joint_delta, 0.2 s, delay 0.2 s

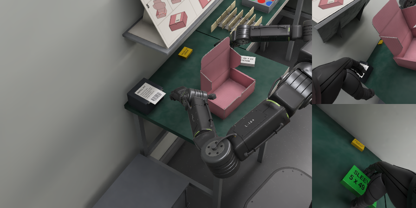R joints 40 21 -53 65 19 -51 42, 625 -148 816, 0 0 -100, 100 1 0, 71, tips 13 -2 104, 17 81 105, 4 81 105, -11 81 102, -23 82 89. L joints 15 76 -35 121 45 -37 32, 471 291 972, 16 -6 -98, -92 34 -18, 44, tips 13 -11 105, 17 -68 105, 4 -68 105, -11 -68 102, -23 -69 92. Torso joints 811. Base. Camera -285 1061 2234, 50 -42 -76, -70 -71 -8

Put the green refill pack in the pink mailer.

R500500500500500500500463t500517500i500482500m500483500r500483500l500488503 Li500500500m500500500r500501500l500500500 B500500500
